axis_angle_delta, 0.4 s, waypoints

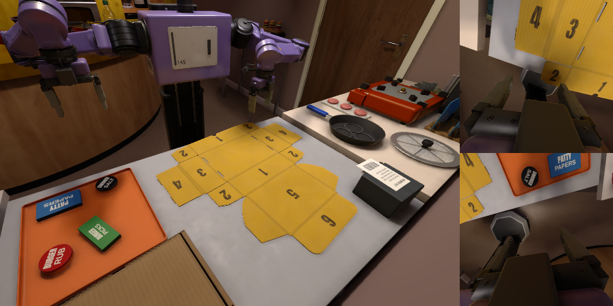R 327 -414 199, 0 0 -100, 0 -100 0, 94. L 332 203 88, 0 0 -100, 25 -97 0, 94. Base. Camera 981 -323 467, -68 40 -62, 49 87 4

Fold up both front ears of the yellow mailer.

right position: 7.1 9.5 -6.0; rotation: -0.87 0.12 0.49 5.2
left position: 0.0 0.0 0.0
base: 0.0 0.0 0.0
